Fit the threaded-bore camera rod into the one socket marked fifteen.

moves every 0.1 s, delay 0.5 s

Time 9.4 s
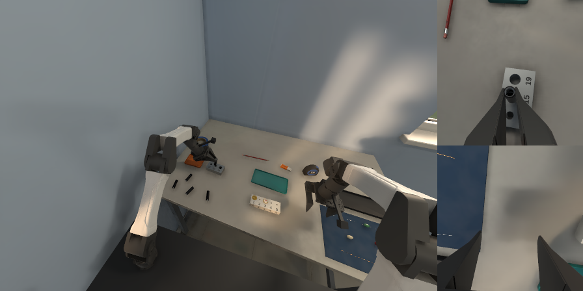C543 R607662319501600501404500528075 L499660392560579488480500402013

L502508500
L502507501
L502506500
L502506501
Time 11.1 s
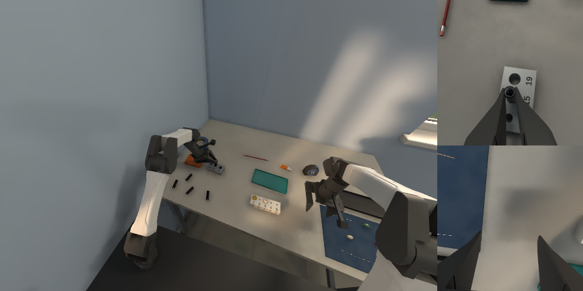C543 R607662319501600501404500528075 L498664392562577487481498402013

L501510498
L500511498
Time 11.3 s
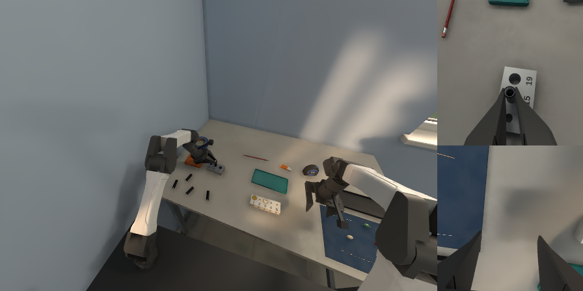C543 R607662319501600501404500528075 L498664392567573486482498402013

L500511499
hold
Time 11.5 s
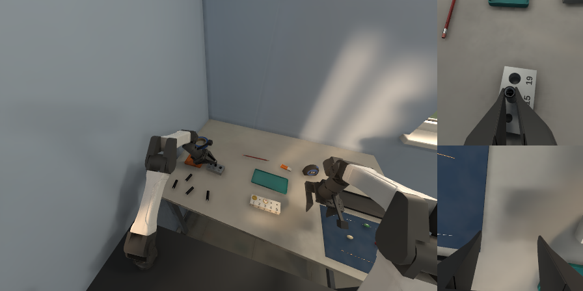C543 R607662319501600501404500528075 L498665392568572486481498402013

L500507499
hold
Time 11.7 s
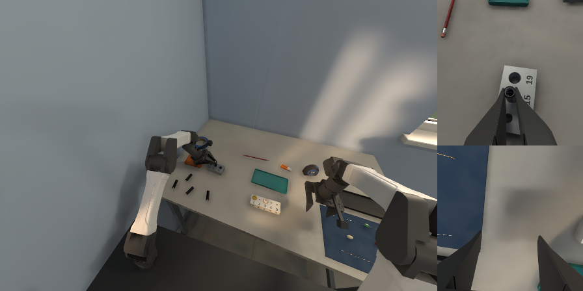C543 R607662319501600501404500528075 L498666392568572485481498402013

hold
L500507500
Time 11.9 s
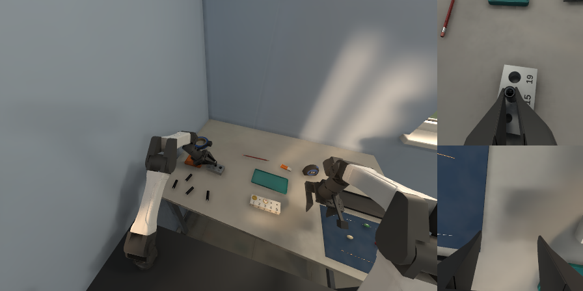C543 R607662319501600501404500528075 L498667392569571485481498402013

L500508500499501502500
L501510500
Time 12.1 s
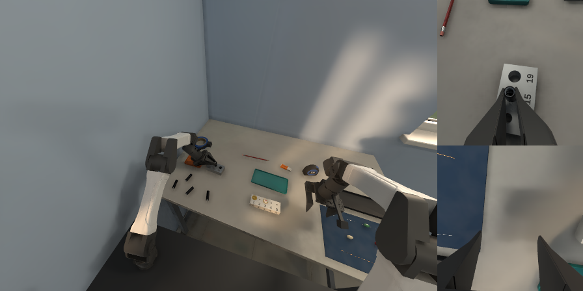C543 R607662319501600501404500528075 L498667392569571485481498402013

L500511500
hold
L500511500
hold
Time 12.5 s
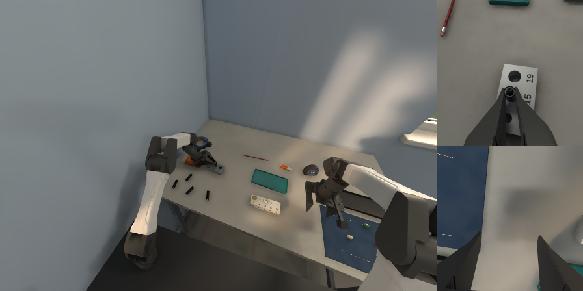C543 R607662319501600501404500528075 L498668392569570485481498402013

hold
L500506500501500503531
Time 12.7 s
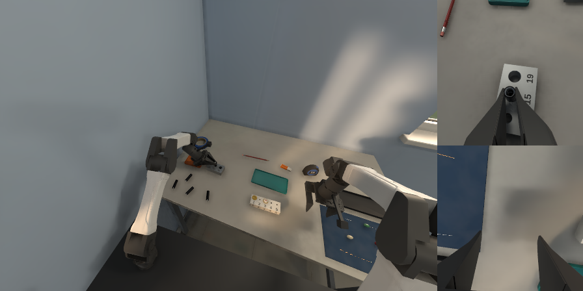C543 R607662319501600501404500528075 L498668392570570484481497402013

L500502500
L500500500
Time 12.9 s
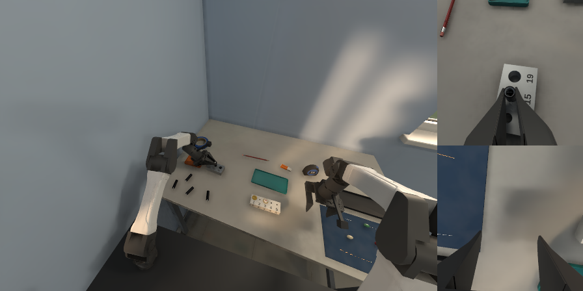C543 R607662319501600501404500528075 L498668392570570484481497402013

L498497501500500502500
L496493501
L494486502
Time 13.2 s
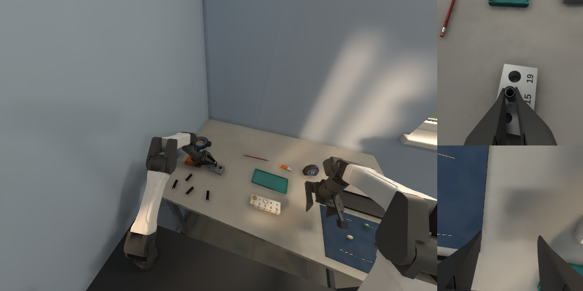C543 R607662319501600501404500528075 L498668392570570484481497402013

L490475499
L486464496
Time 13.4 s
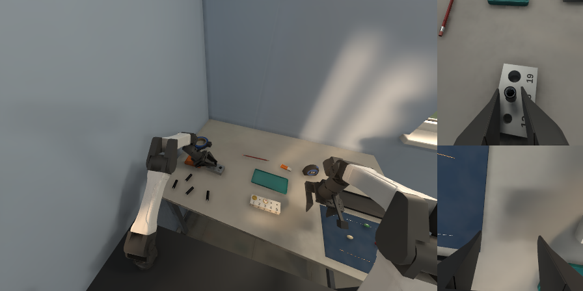C543 R607662319501600501404500528075 L499668392569570484480497402039

L483457491
L483456485
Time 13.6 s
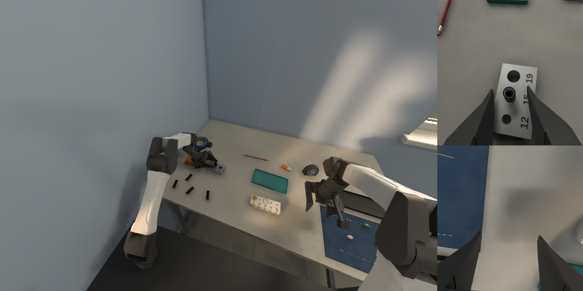C543 R607662319501600501404500528075 L499668392569571484480497402044

L486463482
L489473481
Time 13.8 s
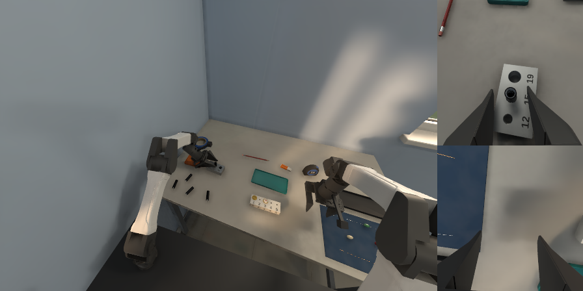C543 R607662319501600501404500528075 L498667392569571484481497402044

L492484486
hold
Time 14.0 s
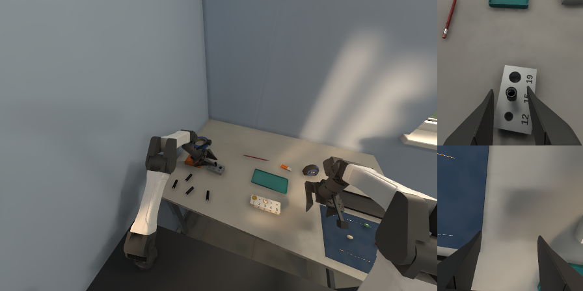C543 R607662319501600501404500528075 L497663393569571485481498402044

L497497495
hold
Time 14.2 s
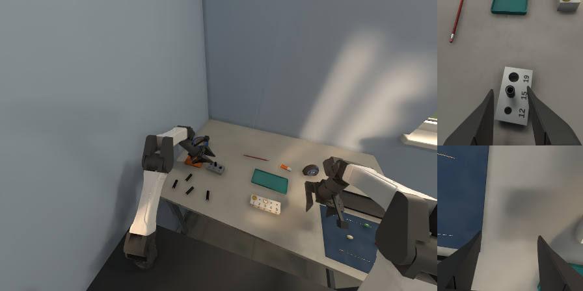C543 R607662319501600501404500528075 L494656392569571486482498402044

hold
hold
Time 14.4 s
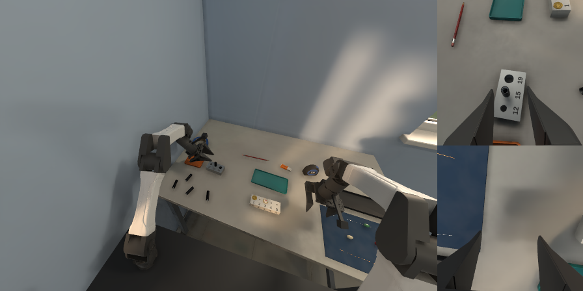C543 R607662319501600501404500528075 L493651390569571485481498402044

hold
hold
